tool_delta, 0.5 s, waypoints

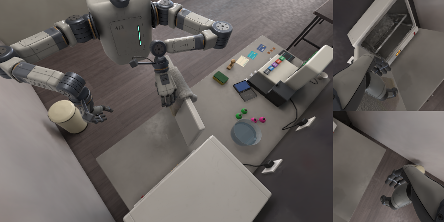R -217 615 284, 52 79 34, -67 62 -41, 32, tips 15 23 125, 21 70 125, 4 71 126, -13 71 122, -27 73 109. L 10 632 376, -1 100 1, -36 -1 93, 48, tips 15 -15 125, 21 -78 125, 4 -78 125, -12 -78 122, -27 -80 109. Camera 929, 5 89 44, 100 -5 0

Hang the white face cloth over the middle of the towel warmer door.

R500499500500501499501t500500500i500500500m500500500l500500500 L517500473500500499501t500501500i500500500m500500499r500500500l500500500
